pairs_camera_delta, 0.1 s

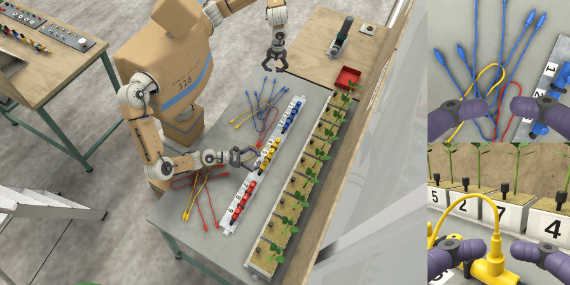R 214 74 1304, 100 3 5, 0 85 -53, 19, tips 0 -19 130, 0 17 130. L 299 -352 1436, 6 54 84, 98 12 -15, 18, tips 0 18 130, 0 -17 130. Base. Camera 2083, 0 -52 -85

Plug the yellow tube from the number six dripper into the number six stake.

R: position x=-53 y=+4 z=-17 rotation rx=-1.0 ry=-8.9 rz=-1.0 grip=-1 thumb thumb_x=+0 thumb_y=+2 thumb_z=+0 index index_x=+0 index_y=+0 index_z=+0 | L: position x=+0 y=+0 z=+0 grip=+1 thumb thumb_x=+0 thumb_y=+0 thumb_z=+0 index index_x=+0 index_y=+0 index_z=+0 | base forward=+0 left=+0 turn_left=+0.0
